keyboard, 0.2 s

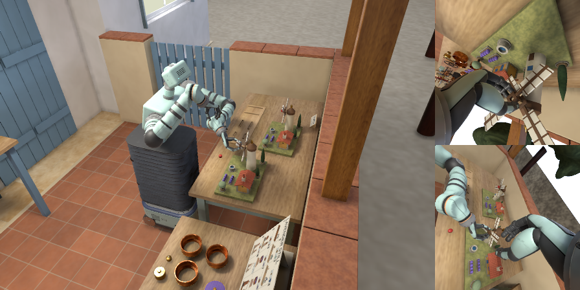R -58 830 1325, 0 100 0, 90 0 43, 23, tips 12 21 105, 20 57 105, 6 57 105. L 78 1060 1388, 93 1 -37, 28 -68 68, 17, tips 13 -24 105, 21 -53 105, 5 -54 105. Base. Camera 1231, -3 60 80, 100 4 0

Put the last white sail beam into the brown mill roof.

L> d3 f1 s2 i1 l1 x14
